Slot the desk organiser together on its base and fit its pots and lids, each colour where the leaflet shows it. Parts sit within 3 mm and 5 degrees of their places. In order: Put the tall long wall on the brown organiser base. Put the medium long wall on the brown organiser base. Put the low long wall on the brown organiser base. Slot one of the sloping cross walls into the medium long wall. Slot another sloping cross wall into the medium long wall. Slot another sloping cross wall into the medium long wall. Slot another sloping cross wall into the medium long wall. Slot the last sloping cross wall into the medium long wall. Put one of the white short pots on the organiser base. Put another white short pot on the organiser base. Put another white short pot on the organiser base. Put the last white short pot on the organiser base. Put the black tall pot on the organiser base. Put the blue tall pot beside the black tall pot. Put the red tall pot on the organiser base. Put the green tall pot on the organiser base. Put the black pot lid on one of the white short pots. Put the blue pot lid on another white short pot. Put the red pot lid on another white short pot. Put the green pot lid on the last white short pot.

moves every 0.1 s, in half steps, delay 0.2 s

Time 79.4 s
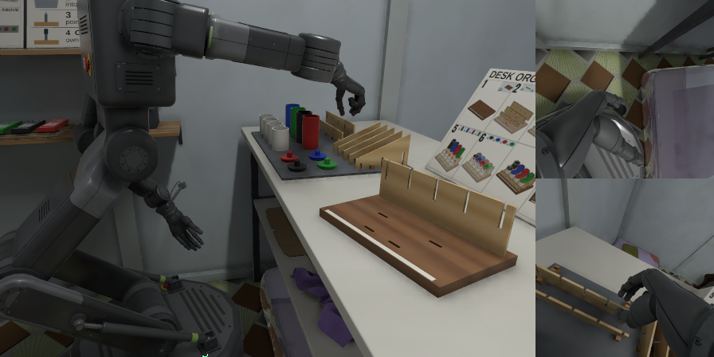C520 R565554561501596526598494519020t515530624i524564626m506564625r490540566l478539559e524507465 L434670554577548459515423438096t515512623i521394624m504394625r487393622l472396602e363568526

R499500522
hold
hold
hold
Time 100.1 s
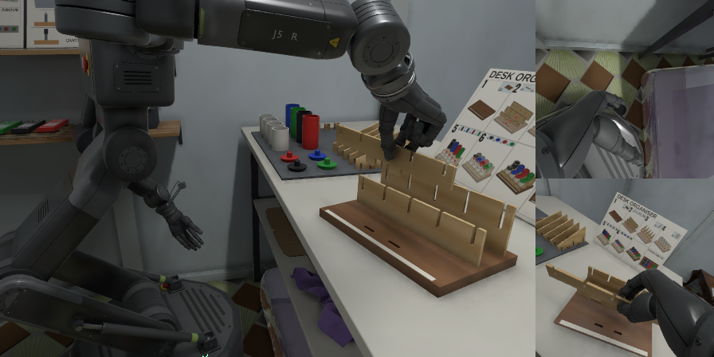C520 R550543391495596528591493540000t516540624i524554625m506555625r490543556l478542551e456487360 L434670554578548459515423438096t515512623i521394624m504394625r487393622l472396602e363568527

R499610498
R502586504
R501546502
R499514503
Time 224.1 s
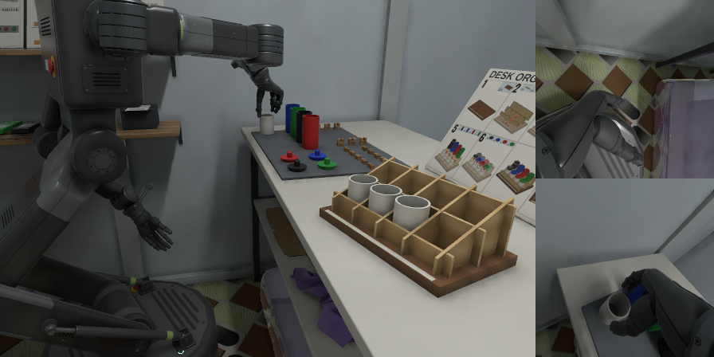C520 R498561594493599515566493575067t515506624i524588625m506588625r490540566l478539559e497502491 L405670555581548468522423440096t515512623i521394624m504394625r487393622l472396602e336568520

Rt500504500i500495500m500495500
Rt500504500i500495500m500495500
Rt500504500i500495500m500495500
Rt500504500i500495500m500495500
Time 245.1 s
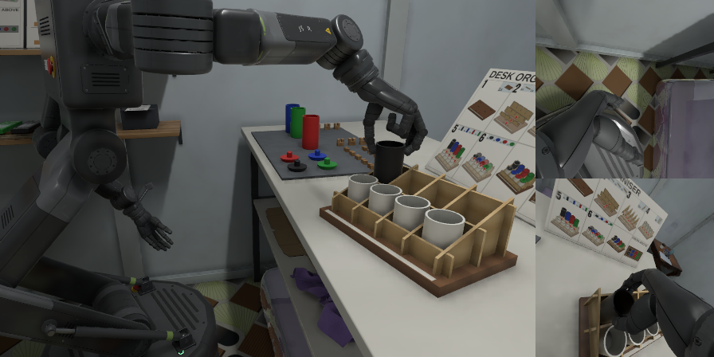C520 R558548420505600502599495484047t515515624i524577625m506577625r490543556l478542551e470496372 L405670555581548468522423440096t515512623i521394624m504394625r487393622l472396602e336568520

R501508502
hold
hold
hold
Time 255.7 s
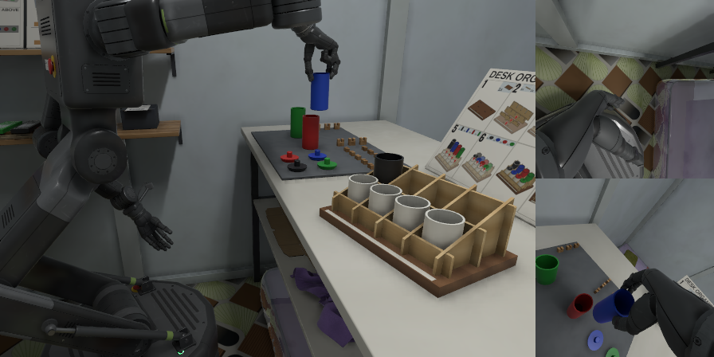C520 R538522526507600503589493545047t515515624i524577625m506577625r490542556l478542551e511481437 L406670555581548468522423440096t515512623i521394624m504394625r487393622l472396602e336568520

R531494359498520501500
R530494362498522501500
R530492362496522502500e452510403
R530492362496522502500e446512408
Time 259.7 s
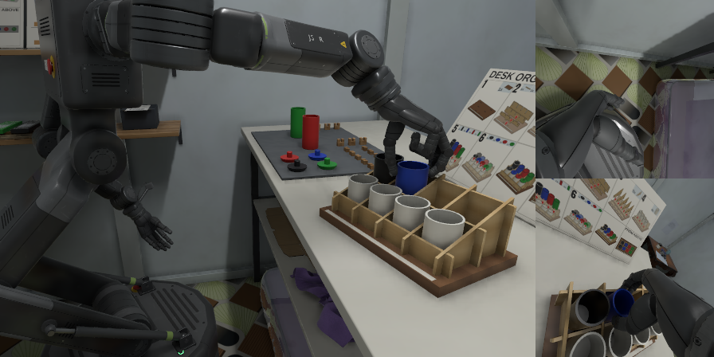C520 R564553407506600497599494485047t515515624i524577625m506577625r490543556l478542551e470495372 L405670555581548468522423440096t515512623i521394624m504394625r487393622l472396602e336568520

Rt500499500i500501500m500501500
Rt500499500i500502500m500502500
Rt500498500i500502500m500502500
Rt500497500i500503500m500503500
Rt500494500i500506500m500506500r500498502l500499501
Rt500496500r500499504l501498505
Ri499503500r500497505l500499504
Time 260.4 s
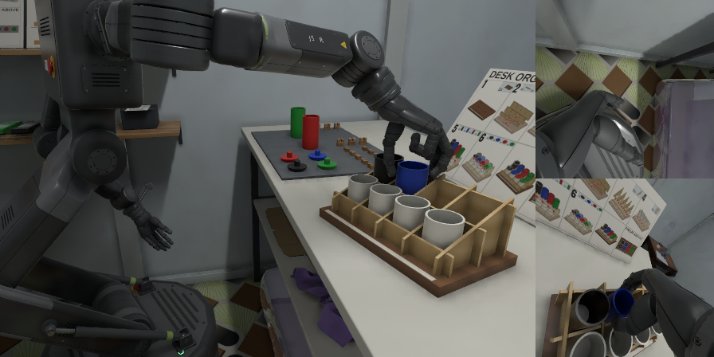C520 R564554407506600497599494485054t515511624i525581625m506581625r490543556l478542551e470495372 L405670555581548468522423440096t515512623i521394624m504394625r487393622l472396602e336568520

Rr500499506l500499503
Rl500500502
Rr500501503
Rr500500502l500500502
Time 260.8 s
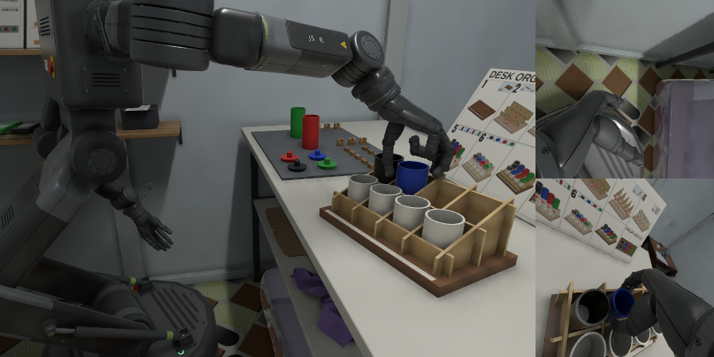C520 R564553407506600497599494485062t515508624i524585625m506585625r490540562l478540555e470495372 L405670555581548468522423440096t515512623i521394624m504394625r487393622l472396602e336568520

Rr500500502
Rl500500502
Rr500500501
Rl501500501
R502498504
R501498506l501499501
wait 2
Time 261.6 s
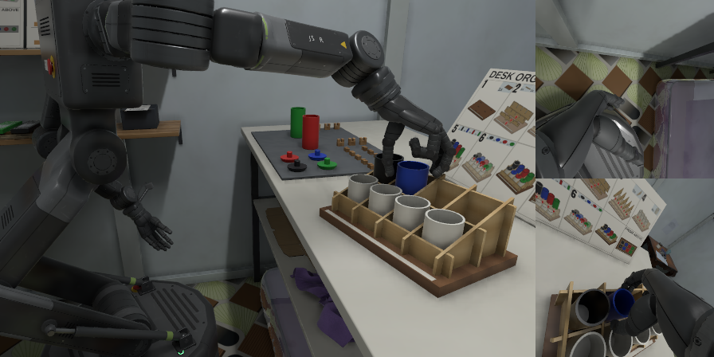C520 R564553407506600497599494485062t515508624i524585625m506585625r490540566l479540559e470495372 L405670555581548468522423440096t515512623i521394624m504394625r487393622l472396602e336568520

hold
R499468507
R497442519500496500500
R488442560500486500500
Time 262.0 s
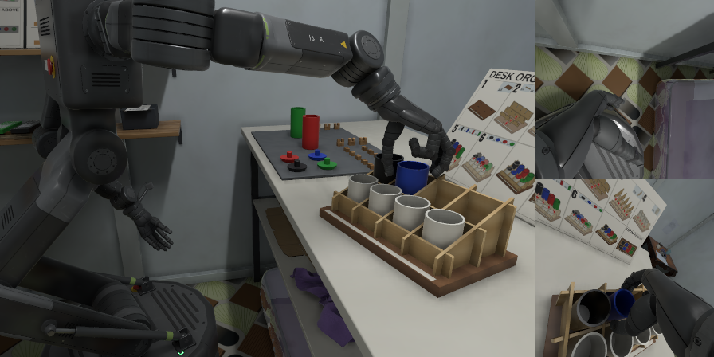C520 R564553407506600497599494485062t515508624i524585625m506585625r490540566l479539559e470495372 L405670555581548468522423440096t515512623i521394624m504394625r487393622l472396602e336568520

R477466605500478500500t500498500i500503500m500503500
R472486633500472500500
R470498638500472500500t500498500i500503500
R468504639500470500500
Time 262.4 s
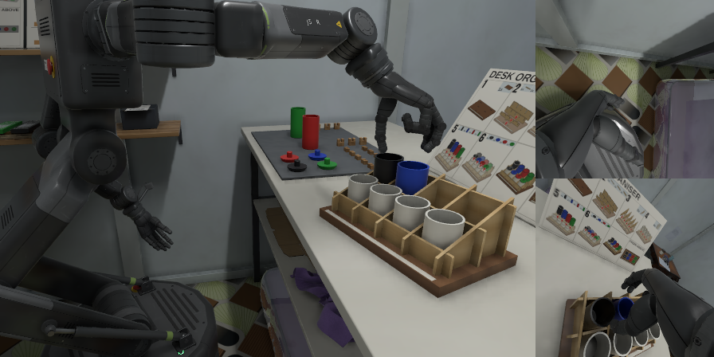C520 R562544418506600498600494493063t515507624i524585625m506586625r490540566l479539559e472494373 L405670555581548468522423440096t515512623i521394624m504394625r487393622l472396602e336568520

R468506639501470502500
R468504639501470502500
R470504638500472500500e561490554
R469504637502472499500e562486560
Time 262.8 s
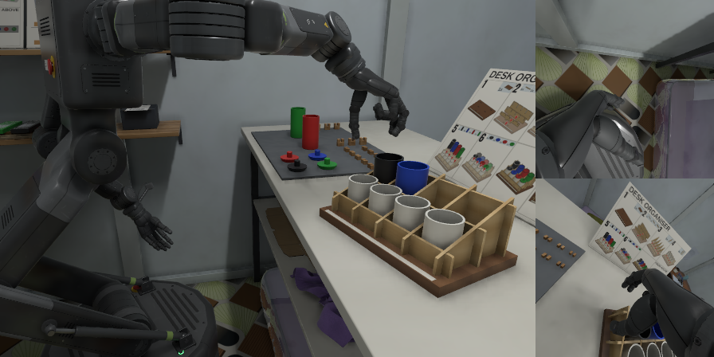C520 R555544446507600499599494514067t515506624i524588625m506588625r490540566l479539559e481493380 L405670555581548468522423440096t515512623i521394624m504394625r487393622l472396602e336568520

R469504641502470499500e562484569
R470504638501470502500e560486576
R469504637501470502500e557490584
R469504637502472499500e552492586
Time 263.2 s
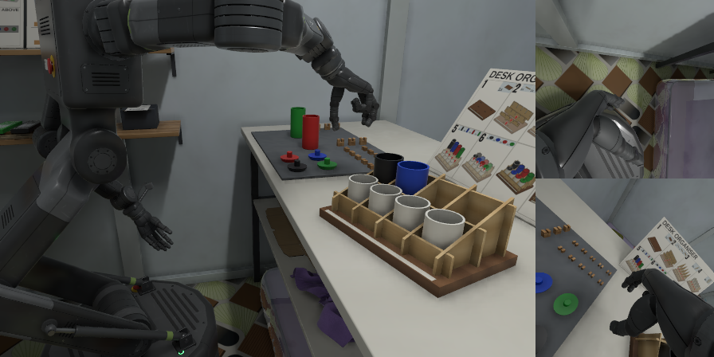C520 R549546475507600501594493534067t515506624i524588625m506588625r490540566l479539559e494490393 L405670555581548468522423440096t515512623i521394624m504394625r487393622l472396602e336568520

R469504637502472499500e548494597
R470504638502470499500e543494606
R470504638502470499500e536496604
R469504637502472499500e529500608
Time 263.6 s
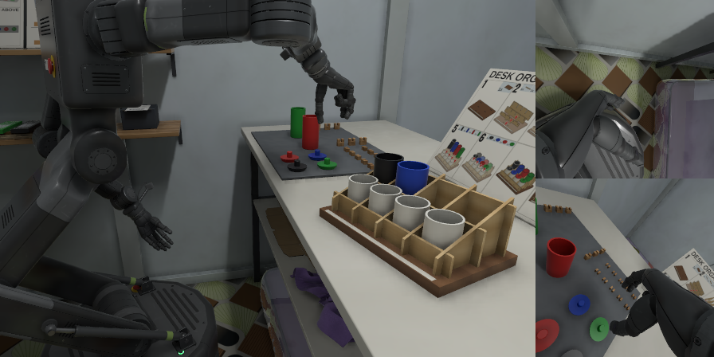C520 R542547503506600502585494552067t515506624i524588625m506588625r490540566l479539559e505488411 L405670555581548468522423440096t515512623i521394624m504394625r487393622l472396602e336568520

R469502632502472499500e520500609
R474502613502476499500
R479504586500482500500
R489500549502490499500
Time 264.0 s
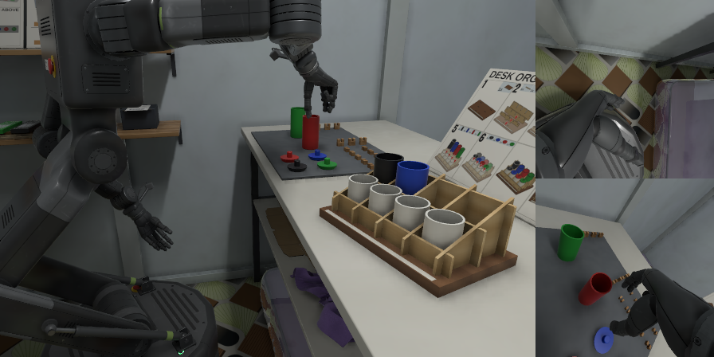C520 R536548531505600504572493569067t515506624i524588625m506588625r490540566l479539559e512487434 L406670555581548468522423440096t515512623i521394624m504394625r487393622l472396602e336568520

hold
hold
hold
hold
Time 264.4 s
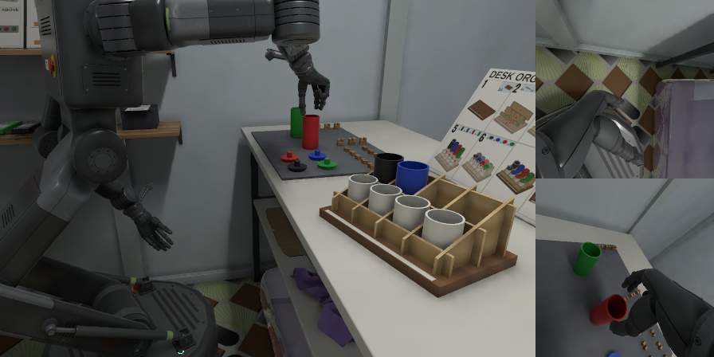C520 R533548543505600505566493575067t515506624i524588625m506588625r490540566l479539559e512488444 L405670555581548468522423440096t515512623i521394624m504394625r487393622l472396602e336568520

hold
hold
R499500498
hold
hold
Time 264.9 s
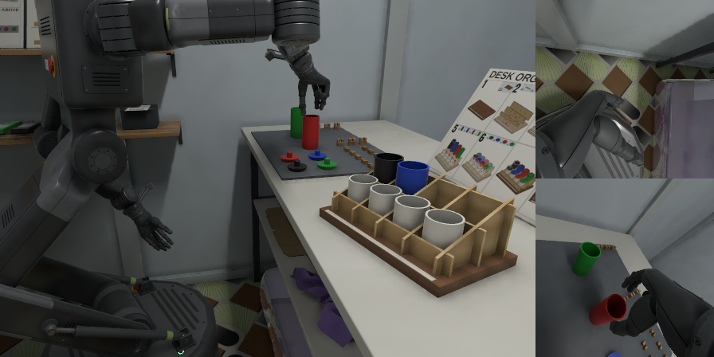C520 R533548542505600505566493575067t515506624i524588625m506588625r490540566l479539559e512488443 L405670555581548468522423440096t515512623i521394624m504394625r487393622l472396602e336568520

hold
R501512502
R501524502
R500532500499500503500
R500530500t500503500i500497500m500497500
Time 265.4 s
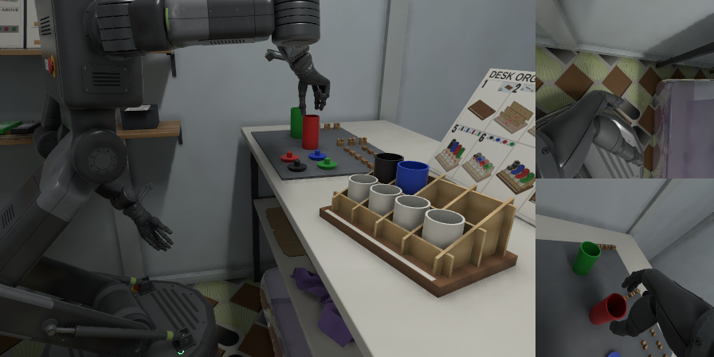C520 R533549542505600505566492575067t515506624i524588625m506588625r490540566l479539559e512489443 L405670555581548468522423440096t515512623i521394624m504394625r487393622l472396602e336568520

R500522500t500505500i500495500m500495500
R501510502t500505500i500495500m500495500
R500504500t500505500i500495500m500495500
Rt500505500i500495500m500495500
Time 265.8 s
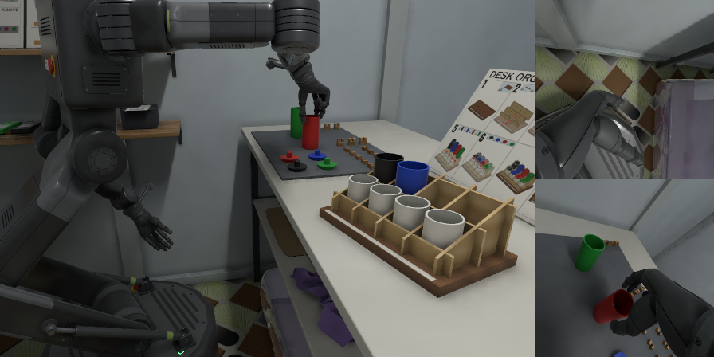C520 R533555542504600505566494575062t515508624i524586625m506585625r490540566l479539559e512492444 L405670555581548468522423440096t515512623i521394624m504394625r487393622l472396602e336568520

Ri500495500m500495500
Rt500504500i500495500m500495500
Rt500499500i500495500m500495500
Rt500503500i500499500m500499500
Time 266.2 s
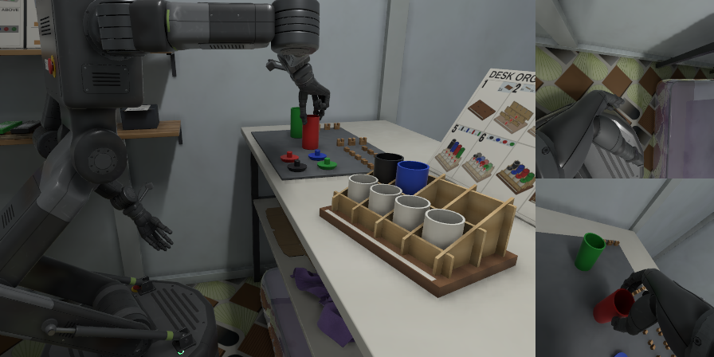C520 R533556542504600505566494575051t515513624i524580625m506579625r490540566l479539559e512492444 L405670555581548468522423440096t515512623i521394624m504394625r487393622l472396602e336568520

Rt500509499i500498500m500498499r500500498l500500499
R498496501t501516498i499496499m500496498r500500497l500500497
R498486501t501515498i499494499m500494498l501500497
R501474502t501515498i499492499m500492498r500500497
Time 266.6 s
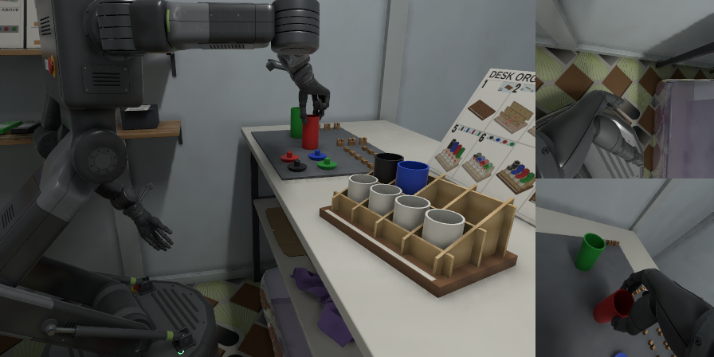C520 R533556542504600505566493575049t515513624i524578625m506578625r490540566l479539559e512492444 L405670555581548468522423440096t515512623i521394624m504394625r487393622l472396602e336568520

R501468502m500492499r500500497l501501497
R500468500e500482500
R500478500r500500497l500500498e500486500
Rr500501497l500500498e500492500
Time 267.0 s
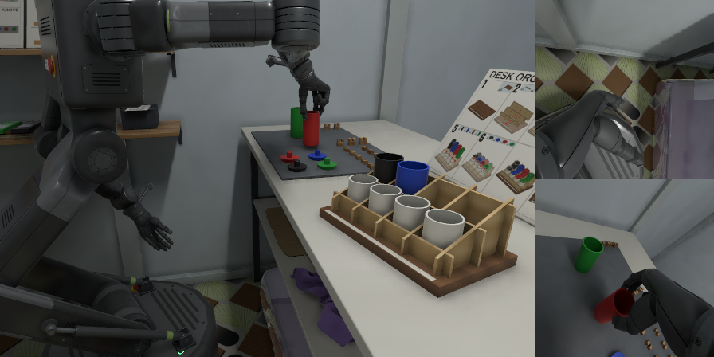C520 R533552542504600505566494575047t515515624i524578625m506577625r490540562l479539556e512491443 L406670555581548468522423440096t515512623i521394624m504394625r487393622l472396602e336568520

hold
hold
Rr500501498l500501499
R504496485500502500500
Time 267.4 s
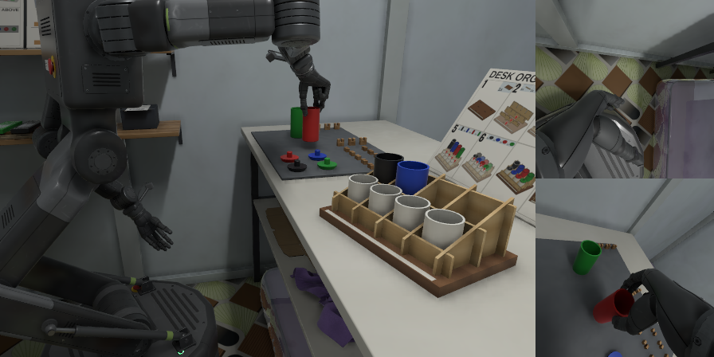C520 R533549542504600505566493575047t515515624i524578625m506577625r490541558l479540553e512489443 L405670555581548468522423440096t515512623i521394624m504394625r487393622l472396602e336568520

R511488456500508500500
R520478419500516500500r499501499l500501499
R528472387500522500500e486484399
R532468370500524500500
R532466365500526500500
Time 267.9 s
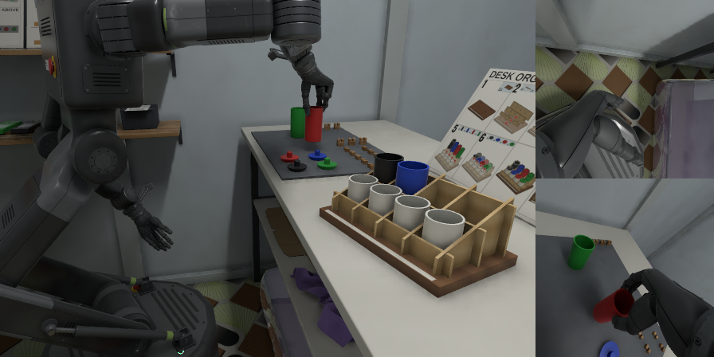C520 R536547533505600505570493571047t515515624i524578625m506577625r490542557l478541552e512488435 L406670555581548468522423440096t515512623i521394624m504394625r487393622l472396602e336568520

R534466364498526501500
R534466364498526501500
R534468366498526501500
R534466366498526501500
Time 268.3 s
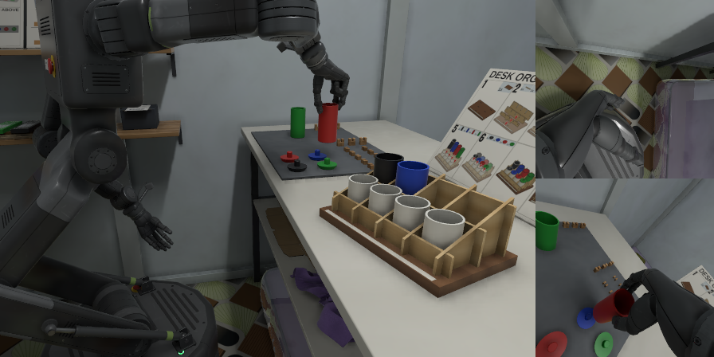C520 R542541506506600504582493557047t515515624i524578625m506577625r490542556l478542551e506487412 L405670555581548468522423440096t515512623i521394624m504394625r487393622l472396602e336568520

R533466367498526501500
R533466369498526501500
R535466368498528501500
R535468368498526501500
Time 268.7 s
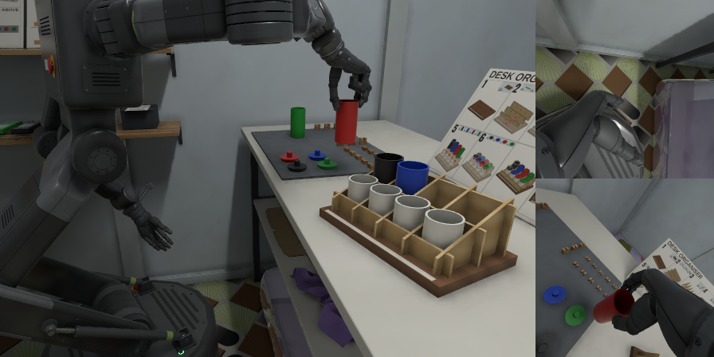C520 R549534478506600503591493541047t515515624i524578625m506577625r490542556l478542551e494489393 L405670555581548468522423440096t515512623i521394624m504394625r487393622l472396602e336568520

R535468368498526501500
R534468366498526501500
R534466366498526501500e457516467
R533466369500526500500e464516474
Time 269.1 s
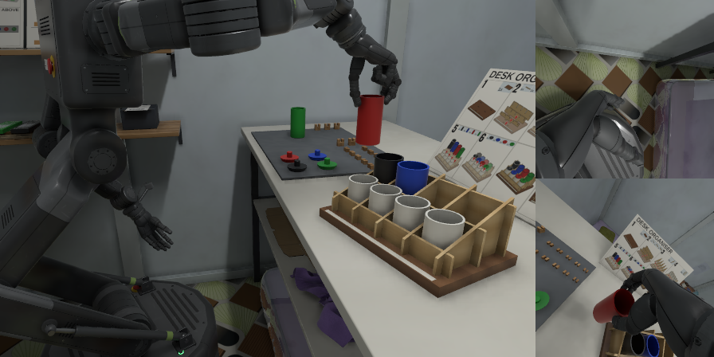C520 R556528450506600502597494523047t515515624i524578625m506577625r490542556l478542551e483491381 L405670555581548468522423440096t515512623i521394624m504394625r487393622l472396602e336568520

R535466368500528500500e472516482
R535464368498528501500e479510487 Le504496500
R536470370497526499500e488508492
R535478368497526499500
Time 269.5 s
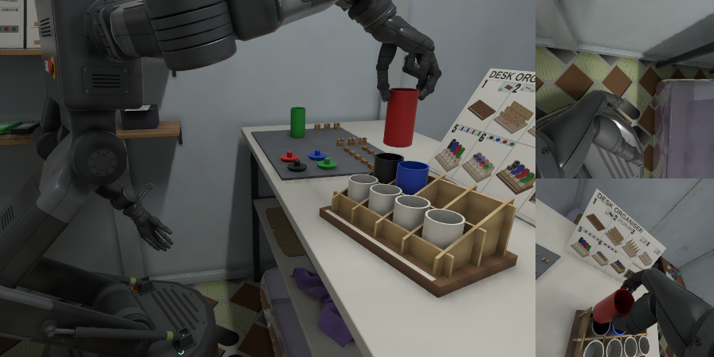C520 R563521422506600501600494504047t515515624i524578625m506577625r490542556l478542551e475494375 L405670555581548468522423440096t515512623i521394624m504394625r487393622l472396602e336569519

R527510394498522501500
R515542445
R507550486
R501530502
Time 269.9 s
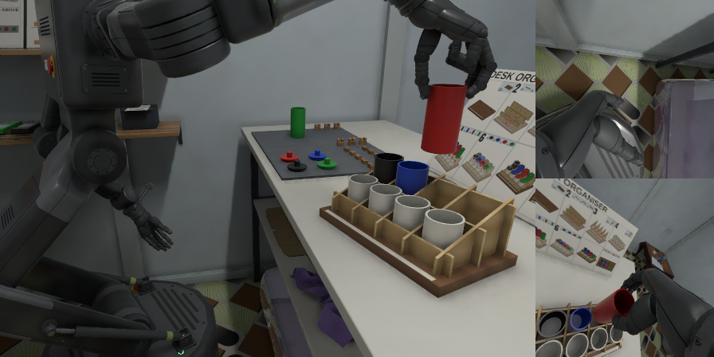C520 R570518395505600500599495487047t515515624i524578625m506577625r490542556l478542551e473495374 L406670555581548468522423440096t515512623i521394624m504394625r487393622l472396602e337568520

hold
hold
hold
hold
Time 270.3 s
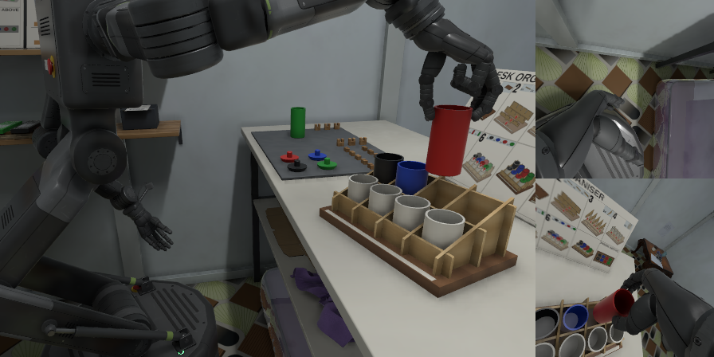C520 R571525393505600499599495485047t515515624i524578625m506577625r490542556l478542551e471496373 L405670555581548468522423440096t515512623i521394624m504394625r487393622l472396602e337568520

hold
R502496504
R502496505
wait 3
R500512504
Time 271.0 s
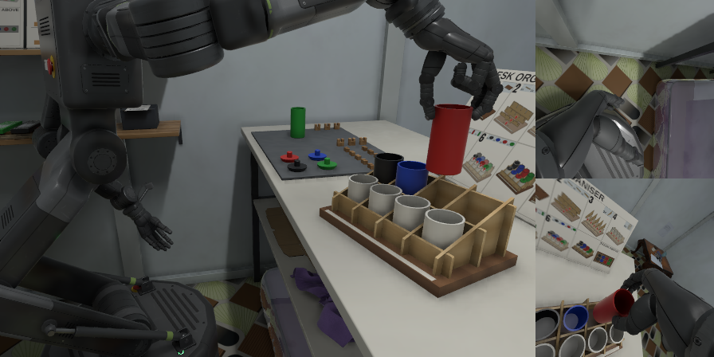C520 R571525393506600499599494485047t515515624i524578625m506577625r490542556l478542551e472496373 L405670555581548468522423440096t515512623i521394624m504394625r487393622l472396602e337568520

R500526504499502498500
R501538502
R501540502
R499542503
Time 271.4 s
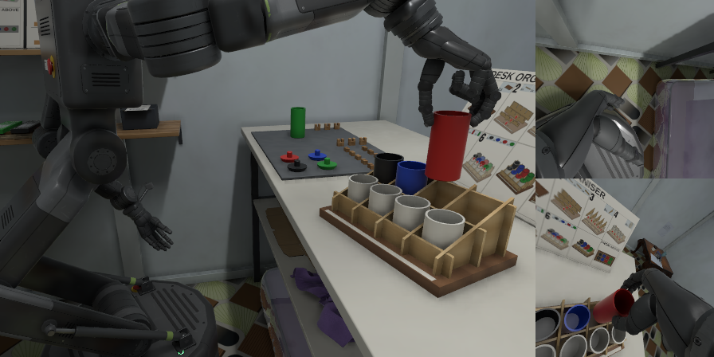C520 R571529394506600499599494485047t515515624i524578625m506577625r490542556l478542551e471496373 L405670555581548468522423440096t515512623i521394624m504394625r487393622l472396602e337568520

R499542503
R501542502
R501542502e496508502
R501542502
